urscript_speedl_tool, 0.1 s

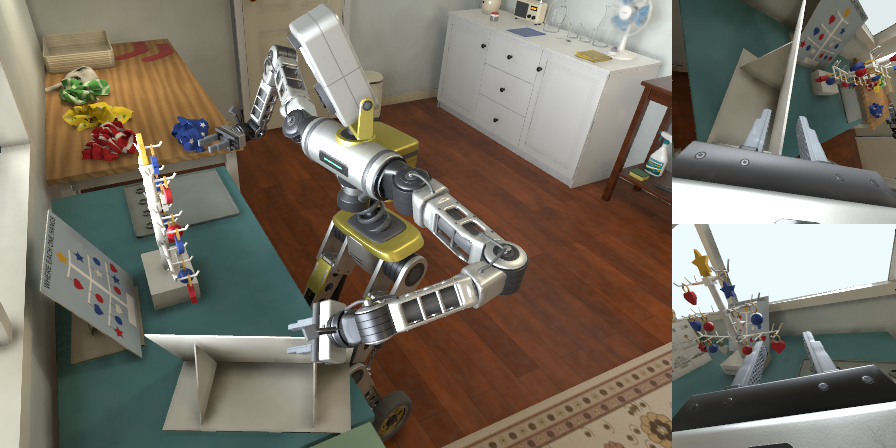R -417 765 1520, -70 0 -71, -71 -1 70, 52. L -65 771 684, -71 61 36, 0 -51 86, 36. Base. Camera 1026, 1 58 82, 100 -2 0

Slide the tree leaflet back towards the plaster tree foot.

speedl(in_tool([0.000, 0.000, 0.000, 0.00, 0.00, 0.00]), a=5) # right
rq_move(133) # right
speedl(in_tool([0.000, 0.000, 0.000, 0.00, 0.00, 0.00]), a=5) # left
rq_move(186) # left
set_base([0.000, 0.000, 0.00])
